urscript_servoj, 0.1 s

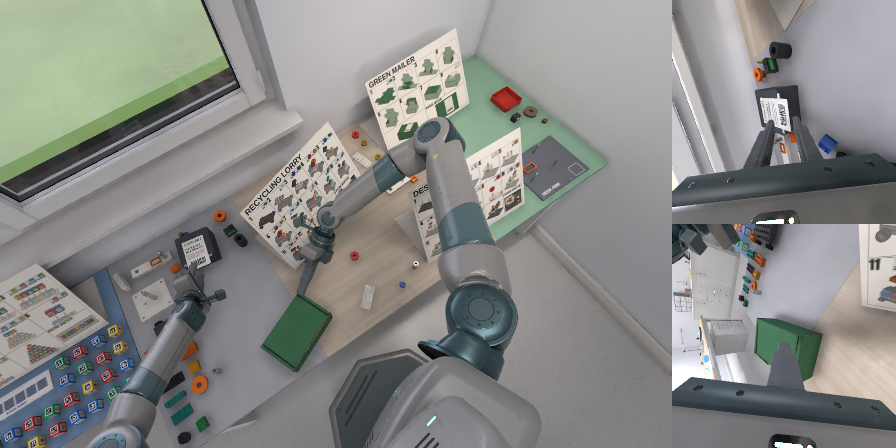R joints 76 59 -113 109 129 -29 11, 489 -170 131, -1 76 -65, 0 -65 -76, 0. L joints 81 13 -119 73 29 -26 -10, 816 -38 118, 63 -40 -66, -56 34 -75, 34. Torso joints 737. Base. Camera 181 -47 1197, 29 -31 -91, -84 -54 -8
servoj([1.3266, 1.0259, -1.9767, 1.9052, 2.2510, -0.4986, 0.1946]) # right
rq_move(255) # right
servoj([1.4123, 0.2200, -2.0753, 1.2694, 0.5115, -0.4473, -0.1818]) # left
rq_move(187) # left
set_torso([0.737])
set_base([0.000, 0.000, 0.0000])

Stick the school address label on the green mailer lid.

servoj([1.3244, 1.0275, -1.9752, 1.9064, 2.2508, -0.4978, 0.1905]) # right
servoj([1.3873, 0.2236, -2.0528, 1.2463, 0.4606, -0.4308, -0.1776]) # left
set_base([0.000, 0.000, 0.0004])
